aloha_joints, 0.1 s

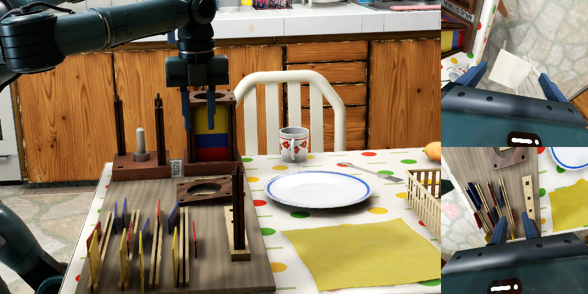R joints 97 44 -91 83 -86 95 -51, 529 -259 216, 0 0 -100, 100 1 0, 31. L joints 111 60 -99 87 -80 100 -138, 486 371 278, 1 0 -100, -26 97 0, 110. Torso joints 345. Base. Camera 515 -1469 532, 4 96 -29, 100 -5 -3
[1.941, 1.042, -1.726, 1.510, -1.399, 1.739, -2.409, 1.00, 1.689, 0.774, -1.581, 1.450, -1.495, 1.653, -0.898, 0.29, 0.345, 0.000, 0.000, 0.000]

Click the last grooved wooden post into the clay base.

[1.941, 1.041, -1.726, 1.509, -1.399, 1.739, -2.409, 1.00, 1.682, 0.788, -1.580, 1.259, -1.522, 1.661, -1.104, 0.29, 0.345, 0.000, 0.000, 0.000]
